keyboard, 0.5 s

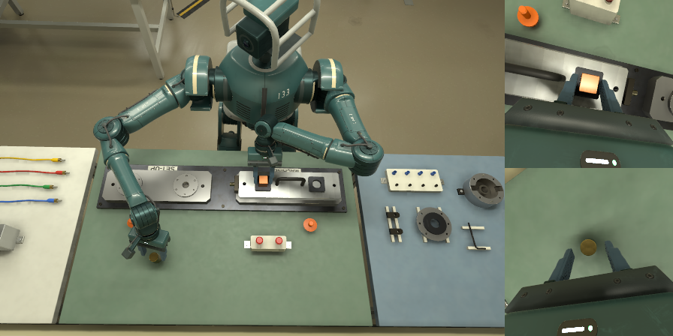R -288 1048 184, -6 94 -34, -97 2 23, 58. L 67 996 427, 0 87 -49, -100 0 0, 41. Base. Camera 1099, 3 90 43, 100 -3 0

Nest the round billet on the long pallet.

R> a1 f13 s5 x20
